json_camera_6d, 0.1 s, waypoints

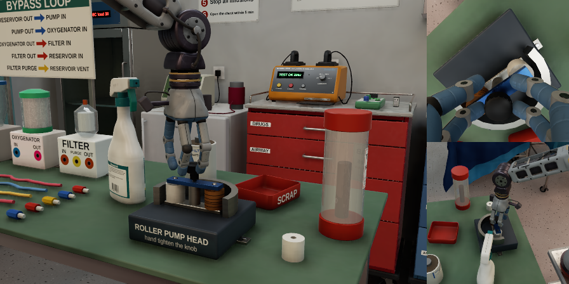R -53 44 822, 0 98 20, -44 -18 88, 28, tips 18 -22 147, 18 22 147, -18 24 147, -18 -23 147. Base. Camera 352, 0 -98 -20
{"arm": {"position": [-0.053, 0.044, 0.822], "rotation": [-0.896, 0.092, -0.434, -0.444, -0.179, 0.878], "gripper": 0.028, "thumb": [0.018, -0.022, 0.147], "index": [0.018, 0.022, 0.147], "middle": [-0.018, 0.024, 0.147], "ring": [-0.018, -0.023, 0.147]}, "base": [0.000, 0.000, 0.000]}

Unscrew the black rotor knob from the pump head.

{"arm": {"position": [-0.050, 0.044, 0.817], "rotation": [-0.723, 0.143, -0.676, -0.691, -0.140, 0.709], "gripper": 0.028, "thumb": [0.018, -0.022, 0.146], "index": [0.018, 0.022, 0.147], "middle": [-0.018, 0.020, 0.146], "ring": [-0.018, -0.020, 0.146]}, "base": [0.000, 0.000, 0.000]}
